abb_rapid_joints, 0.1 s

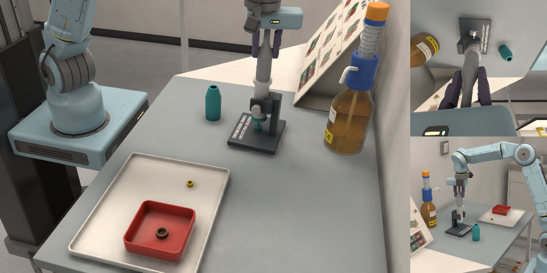R joints 27 23 32 84 -40 91 -123, 561 -50 213, 0 -1 -100, -98 -20 0, 29. Torso joints 376. Camera 664 -800 544, -22 78 -59, 96 28 0
MoveAbsJ [27.2,23.3,31.5,84.1,-39.8,90.8,-123.2], vmax, fine, tool0;
g_MoveTo 29.1;
Set_torso [376.1];

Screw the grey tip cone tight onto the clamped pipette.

MoveAbsJ [23.4,22.5,26.7,84.4,-37.1,89.7,-98.9], vmax, fine, tool0;
g_MoveTo 0.0;
